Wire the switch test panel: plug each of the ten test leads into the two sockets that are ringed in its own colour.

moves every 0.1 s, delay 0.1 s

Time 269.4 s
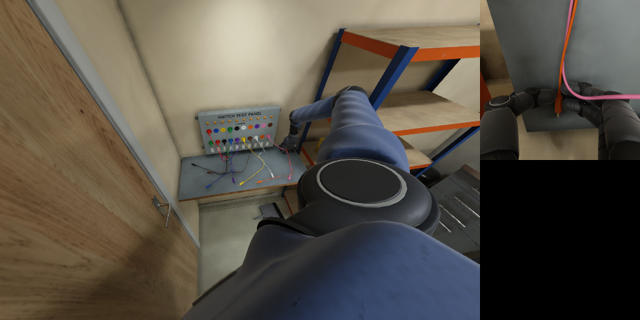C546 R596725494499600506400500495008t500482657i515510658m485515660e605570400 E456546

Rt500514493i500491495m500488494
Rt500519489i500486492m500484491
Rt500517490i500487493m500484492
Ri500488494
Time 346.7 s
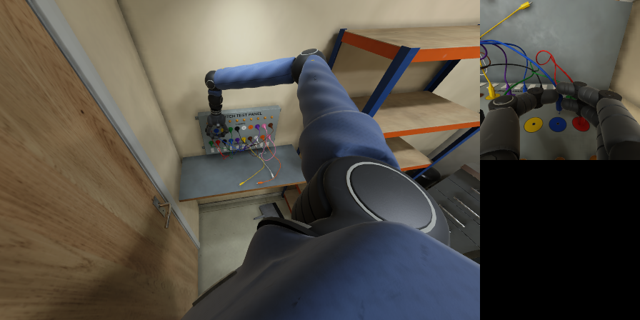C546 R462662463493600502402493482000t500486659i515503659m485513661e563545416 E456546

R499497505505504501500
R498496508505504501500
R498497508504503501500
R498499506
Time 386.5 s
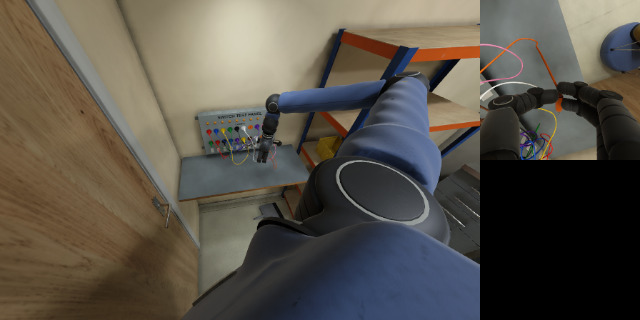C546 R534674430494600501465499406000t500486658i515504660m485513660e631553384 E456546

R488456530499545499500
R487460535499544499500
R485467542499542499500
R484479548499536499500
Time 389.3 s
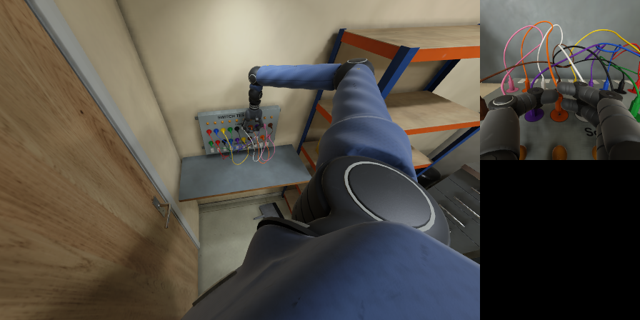C546 R520662480498600505401499486000t500486658i515504660m485512661e600549404 E456546

R500497502t500516490i500487492m500485492
R500498501t500518489i500486491m500484491
Rt500520487i500484489m500482489
Rt500520486m500481488
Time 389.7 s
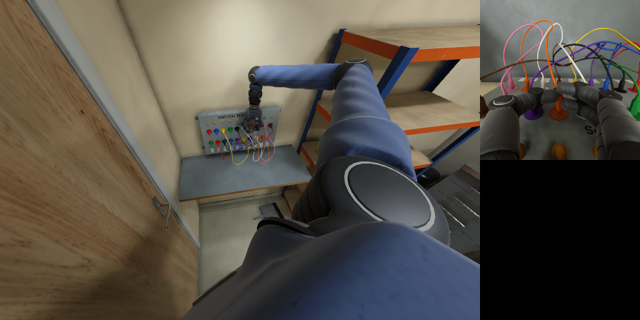C546 R520662481498600505401499486000t500486659i515504660m485513661e599549405 E456546

Rt500520486i500483489
hold
R499498502
R499497504
R499497505
R499497506
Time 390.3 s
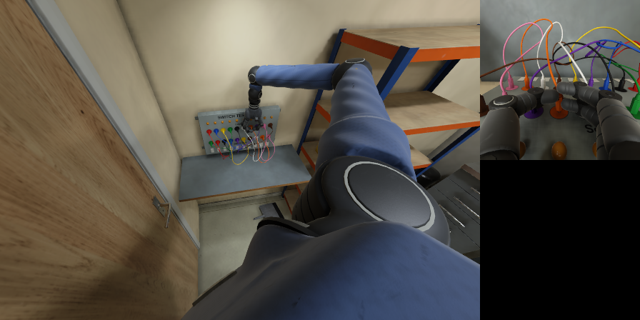C546 R520662482498600505401499486000t500486659i515504660m485513661e598549405 E456546

R498497507
R498498508
R498498510
R498497511
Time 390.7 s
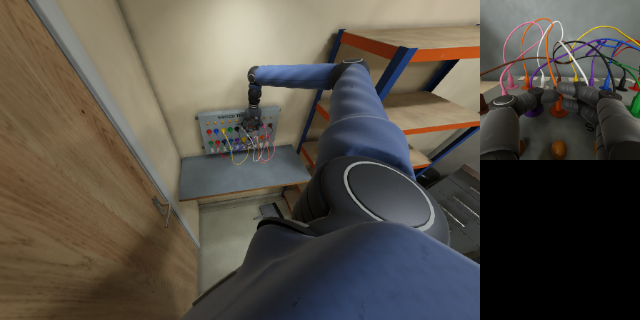C546 R519662484498600505401499486000t500486659i515504660m485513661e597550407 E456546

R498497510
R498497511
R498496511
R498495511
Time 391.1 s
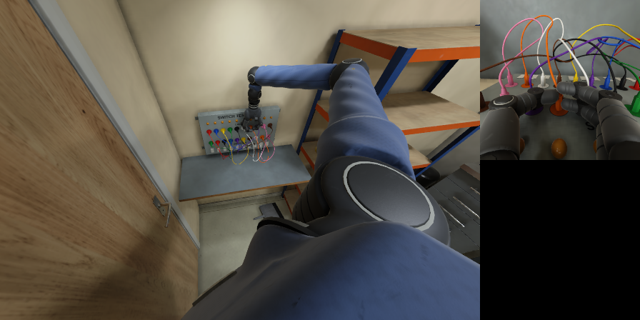C546 R519663485498600506401499485000t500486659i515504660m485513661e596550407 E456546

hold
hold
hold
hold
R498496508t500519487i500485490m500482489
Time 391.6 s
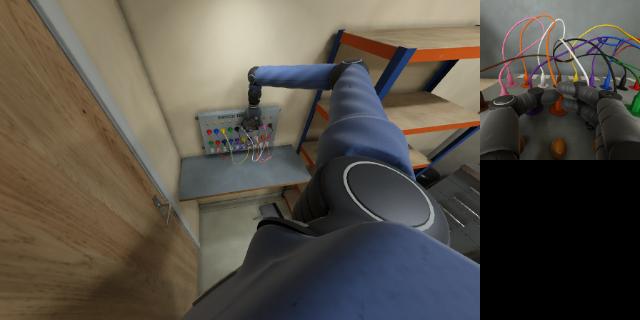C546 R519663485498600506401499485000t500486659i515504660m485513661e596550407 E456546

R499496504t500509494i500497495m500492494
R499497502t500496499i500512499m500504498
R499497500t500490500i500514499m500509499
R500497499t500489501i500517500m500510499
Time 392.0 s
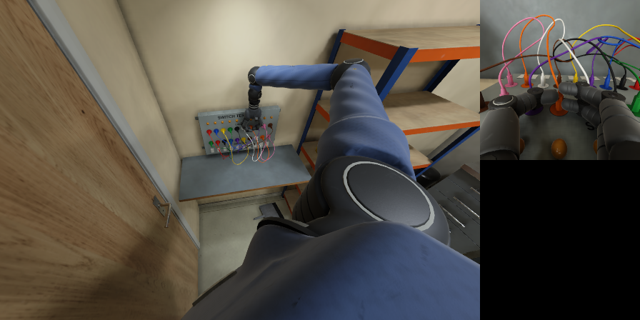C546 R519663484498600507401499485006t500484657i515512659m485515659e598550406 E456546

R501496497t500494502i500507501m500505501
R503491490t500488502i500510501m500511501
R504483483t500479501i500514501m500518500
R503474473t500484500i500514500m500515500
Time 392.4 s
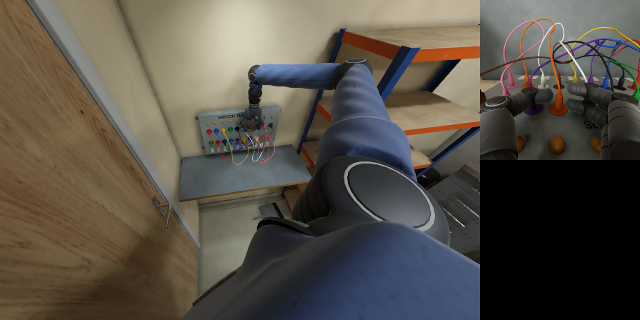C546 R520660481498600506401499486026t500475659i515522660m485524660e599549404 E456546

R501468463t500492500m500508500
R498465456500499500500t500500499
R496468455500498499500t500502500m500499500e515492490
R495476464499498499500
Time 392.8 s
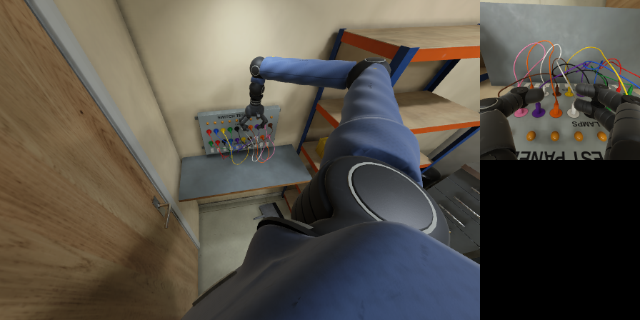C546 R520647466498600507401499485049t500463659i515534660m485535660e609548399 E456546

R496483474t500501500e503493497
R497487478499499499500e504490497
R498487480e503488497
R498487480499499500500e503489497
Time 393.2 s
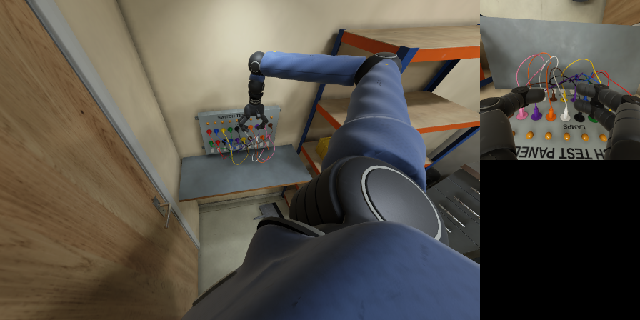C546 R518640455499600507401500483048t500464659i515534660m485535660e613544397 E456546

R499490485e502493498
R499494491e499497500
Re498499501
hold
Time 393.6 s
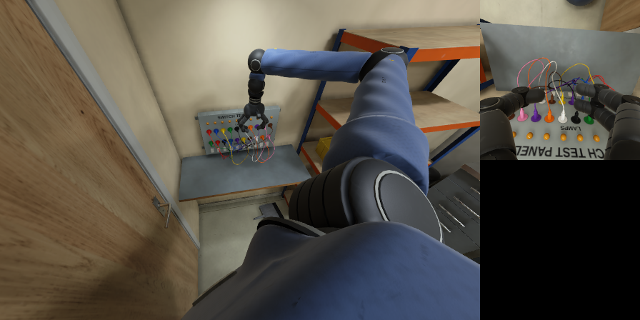C546 R518637450499600506402500482048t500464659i515534660m485535660e614540396 E456546

hold
hold
hold
hold
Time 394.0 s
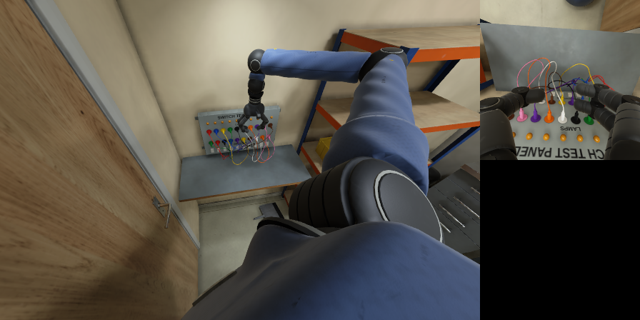C546 R518638450499600506402500482048t500464659i515534660m485535660e614540396 E456546

hold
hold
hold
hold
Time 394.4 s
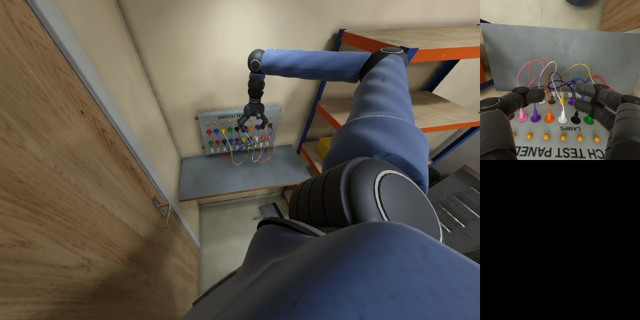C546 R518638450499600506402500482048t500464659i515534660m485535660e614540396 E456546

hold
hold
hold
hold
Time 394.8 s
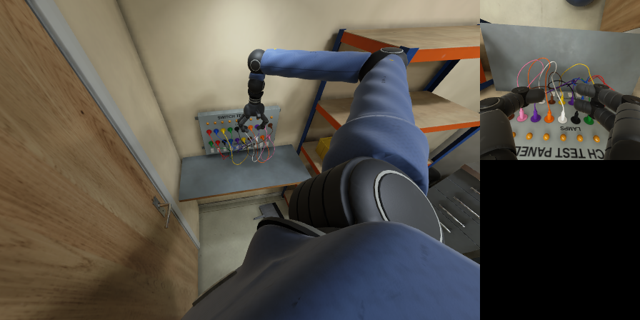C546 R518638450499600506402500482048t500464659i515534660m485535660e614540396 E456546

done
